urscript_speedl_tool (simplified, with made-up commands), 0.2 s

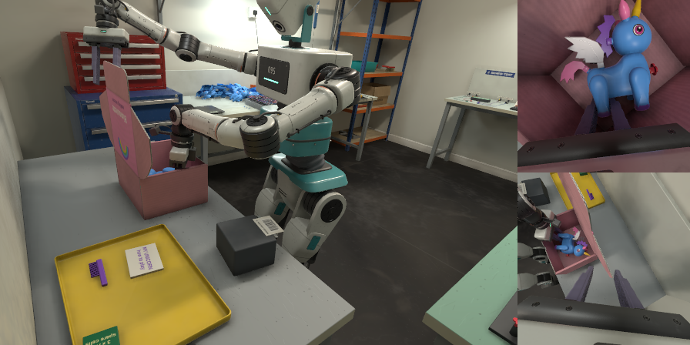R -495 183 1045, 1 93 -37, -100 0 -4, 50. L -230 495 880, -9 100 -1, -6 1 100, 26. Base. Camera 519, 3 42 91, 100 -6 0

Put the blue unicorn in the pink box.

right: speedl(in_tool([0.000, 0.000, 0.000, 0.00, 0.00, 0.00]), a=5)
right: rq_move(156)
left: speedl(in_tool([0.000, 0.000, 0.000, -0.03, -0.01, 0.00]), a=5)
left: rq_move(182)
set_base([0.000, 0.000, 0.00])
